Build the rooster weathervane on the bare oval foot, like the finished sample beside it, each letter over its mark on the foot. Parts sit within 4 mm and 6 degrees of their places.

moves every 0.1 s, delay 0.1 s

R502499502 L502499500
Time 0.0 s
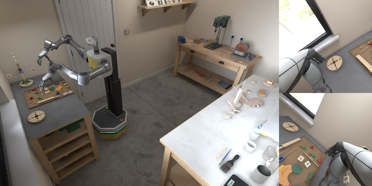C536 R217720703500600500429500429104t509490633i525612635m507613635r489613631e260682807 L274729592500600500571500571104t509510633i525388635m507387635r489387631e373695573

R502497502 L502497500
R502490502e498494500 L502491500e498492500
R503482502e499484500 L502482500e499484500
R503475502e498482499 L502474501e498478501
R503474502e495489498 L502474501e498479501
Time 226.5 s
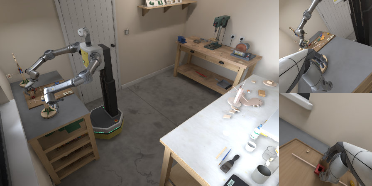C536 R185787638509599490421501438040t514523634i526579635m507579635r489543571e220713741 L305763544500600500549500413054t513484634i526414635m507414635r489457571e384683563

hold
hold
hold
R500508501
R500517501499500500500
R500520501
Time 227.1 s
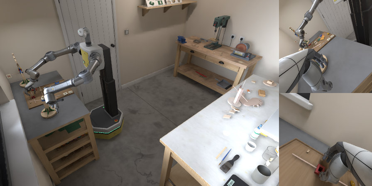C536 R185790638509599489421501438040t514523634i526579635m507579635r489543571e221716741 L305763544500600500549500413054t513484634i526414635m507414635r489457571e384683563

R500516501
R501512501
R501509502
R501506502
R501504501
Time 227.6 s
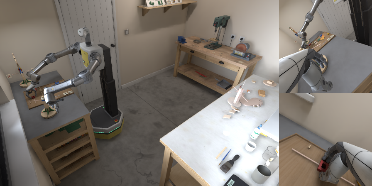C536 R185797638509599489421500439040t514523634i526579635m507579635r489543571e222719740 L305763544500600500549500413054t513484634i526414635m507414635r489457571e384683563

hold
hold
Rt500501500i500499500m500499500
Rt501505500i500496500m500495500
hold
Ri500496500m500495500
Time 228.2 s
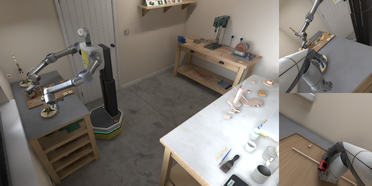C536 R185798637509599489421500438033t515526634i526575635m507575635r489543571e222720740 L305763544500600500549500413054t513484634i526414635m507414635r489457571e384683563

Rt500498500i500496500m501500500
Ri499496500
Rt500503500i499500500m500498500
Rt501512498i499499499m499494498r500501498
Rt502518496i499495498m499492497r500500497
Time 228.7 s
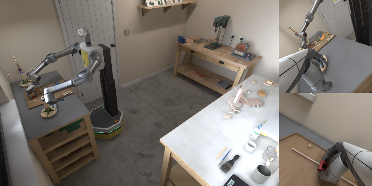C536 R185798637509599489421500438030t515527634i525574635m507573635r489544570e222719740 L305763544500600500549500413054t513484634i526414635m507414635r489457571e384683563

Rt501517496i499493498m499492497r500500497
Rt501516496i499492498m500492497r500500497
R501496502t501516496r500500497
R501493502t501516496r500500497
R501487501t501516496r500501497
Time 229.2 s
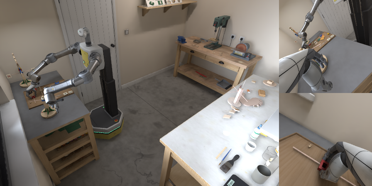C536 R185796638509599489421500438029t515528634i525574635m507573635r489544565e222719740 L305763544500600500549500413054t513484634i526414635m507414635r489457571e384683563

R501481501t500516496r500501497
R501476501t500516496r500501497
R501475502t500516496i500493499r500501497
R501483501t500516496
Rt500516496m499492498r500501499
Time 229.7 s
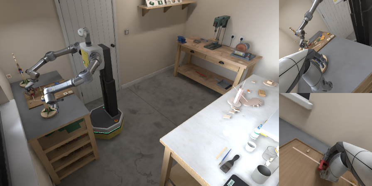C536 R185786638509599489421500438029t515528634i526573635m507573635r489545561e220713742 L305763544500600500549500413054t513484634i526414635m507414635r489457571e384683563

Rt500516496r500501499
Rt500516496
Rt500516496
Rt500516496
R502491501t500516496
R505478498500501501500t500516496
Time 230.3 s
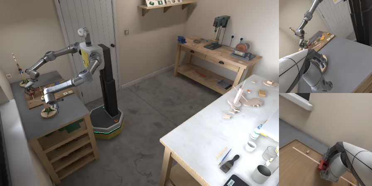C536 R186786637509599489421500439029t515528634i526574635m507573635r489546560e220713742 L305763544500600500549500413054t513484634i526414635m507414635r489457571e384683563

R508462495499502501500t500516496e497487499
R511449493499503500500t499516496
R512443493499504500500t499516496
R512440492498504500500t499516496
R515441490498505500500t499516496
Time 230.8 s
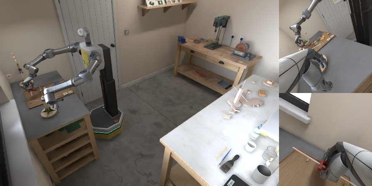C536 R190764634507599486418498443029t515528634i526573635m507573635r489546560e217701743 L305763544500600500549500413054t513484634i526414635m507414635r489457571e384683563

R518442487498506501500t499516496m500492497
R524446482498506501500t499516496
R531452477498506501500t499516496
R537461472498506500500t499516496
R542470468498506500500t499516496
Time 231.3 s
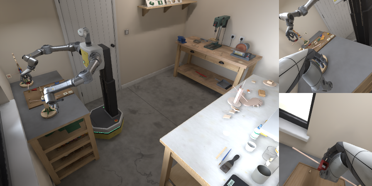C536 R204734622504598481412494453029t515528634i526573635m507573635r489546560e218688732 L305763544500600500549500413054t513484634i526414635m507414635r489457571e384683563

R545479466498506501500t499516496
R547487464497507502500t499516496
R547493463497507501500t499516496
R548497463497506501500t499516496e522503449
R548499464497505501500t498516496
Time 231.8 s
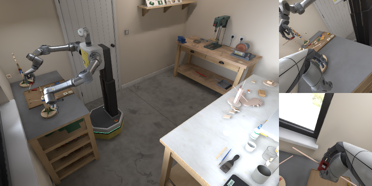C536 R228728602500597476407491464029t515528634i526573635m507573635r489546560e226684708 L305763544500600500549500413054t513484634i526414635m507414635r489457571e384683563

R548500464497505501500t498516496
R548501464497505501500t498516496
R548502463497505501500t498516496
R546507465497504501500t498516496
R542514468498504501500t498516496
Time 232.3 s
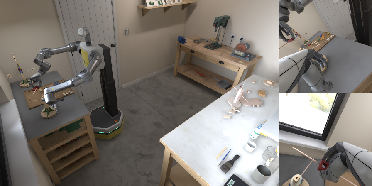C536 R250729584496596472405488473029t515528634i526573635m507573635r489546560e243683684 L305763544500600500549500413054t513484634i526414635m507414635r489457571e383683563

R531521477498503501500t498516496e533507470
R517525489t498516496e518508483
R505520498t498516496
R500509502499500500500t498516496
R500502503t498516496
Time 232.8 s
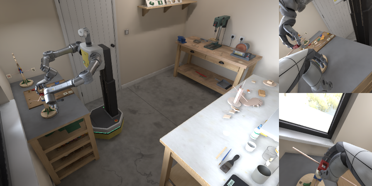C536 R261740575494595470404487476029t515528634i526573635m507573635r489546560e252686676 L305763544500600500549500413054t513484634i526414635m507414635r489457571e384683563

Rt498516496
Rt498516496
R500500501t498516496
R500503502t498516496
R499505503t498516496
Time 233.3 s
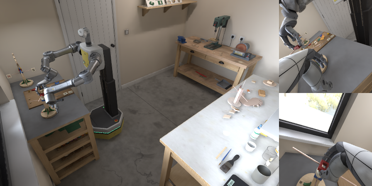C536 R261740575494595470404487476029t515528634i526573635m507573635r489546560e252687676 L305763543500600500549500413054t513484634i526414635m507414635r489457571e384683563

R500504503t497516496
R500502502t497516496
R500500501t497516496
R499499500t497516496
R499499500t497516496
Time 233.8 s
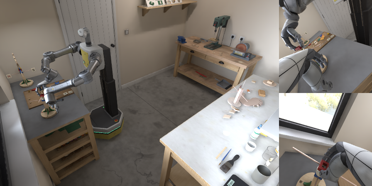C536 R261742575494595470404487476029t515528634i526573635m507573635r489546560e252688676 L305763544500600500549500413054t513484634i526414635m507414635r489457571e384683563

R499500500t497516496
R500502501t497516496
R500502502501500500500t497516496
R500501502503500498500t497516496
R500500501505500497500t497516496
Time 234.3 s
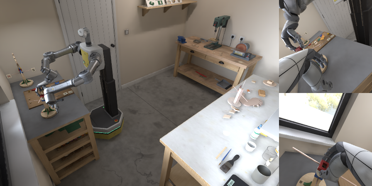C536 R260744574494596471404487476029t515528634i526573635m507573635r489546560e253688675 L305763544500600500549500413054t513484634i526414635m507414635r489457571e384683563

R500500500506500496500t497516496
R499500500506500496500t497516496
R500501501505500497500t497516496
R500501502503500498500t497516496
Rt497516496
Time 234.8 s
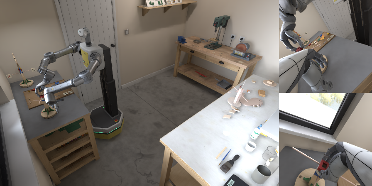C536 R261745574501598481403496475029t515528634i526573635m507573635r489546560e256688673 L305763544500600500549500413054t513484634i526414635m507414635r489457571e384683563

Rt497516496
Rt496516496
Rt496516496
Rt496516496
Rt496516496
R499498502t496516496
Rt496516496
Rt496516496
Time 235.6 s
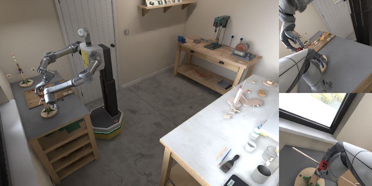C536 R260745574501598482403496475029t515528634i526573635m507573635r489546560e255688673 L305763544500600500549500413054t513484634i526414635m507414635r489457571e384683563

Rt496516496
Rt496516496m500493498
Rt496516496
R500501502501500499500t496516496
R500504501502499499500t496516495
R500504501502499499500t496516495
R500502501502499499500t496515495
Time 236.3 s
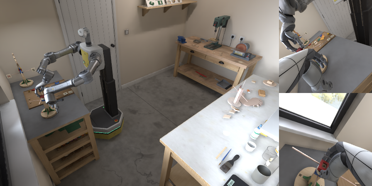C536 R260746574502599484403498474029t515528634i526573635m507573635r489546560e256689673 L305763544500600500549500413054t513484634i526414635m507414635r489457571e384683563

Rt496515496m499492497
Rt496515496
R501499502t496515496
Rt495515496
Rt495515496
Rt495515496 Lt500503501i499496501m500505498
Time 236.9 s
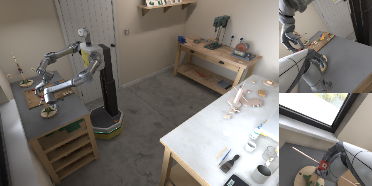C536 R260747574503599485403499474029t515528633i526573635m507573635r489546560e256689672 L305763544500600500549500413054t513484634i526414635m507414635r489457571e384683563

Rt495515496 Lt498510502i496487502m499519488
Rt495515496 Lt497519501i494480501m499533469
Rt495515496 Lt497521498i494482498m500531455
Rt495515496 Lt498515497i495487497m501515463
Rt495515496 Lm501505479
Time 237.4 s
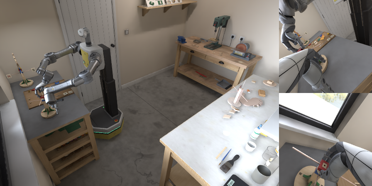C536 R260747574503599485403499474029t515528633i526573635m507573635r489546560e256689672 L305763544500600500549500413072t509509633i518389635m506452586r489457571e384683563

Rt495515496 Li498497499m500501491
Rt495515496 Li499500500
Rt496511497i499495498m500494498
Rt499504499i500498499m500498499
Rt500499500i500501500m500501500
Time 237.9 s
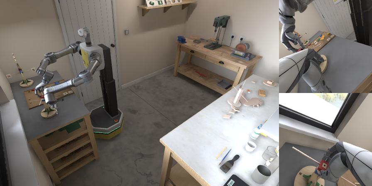C536 R260747574503599485403499474031t515527633i526574635m507573635r489546560e256689672 L305763544500600500549500413074t509510633i516388634m506453580r489457571e384683563

hold
Ri500501500m500501500
Rt500499500i500501500m500501500
Rt500497500i500503500m500503500
Rt499496500i500504500m500504500
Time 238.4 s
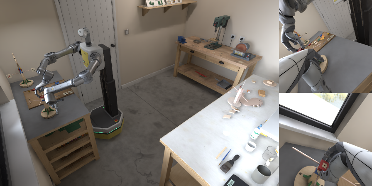C536 R260747574503599485403499474035t514525634i526576635m507576635r489546560e256689672 L305763544500600500549500413074t509510633i516388634m506453580r489457571e384683563

Ri500504500m500504500r500499502
Rt500499500m500503500r500499505
Rt500499500r500498508
Rr500498507
R500497502t500498501i500502501m500502500r500499505 L501498504t501495501i500502501
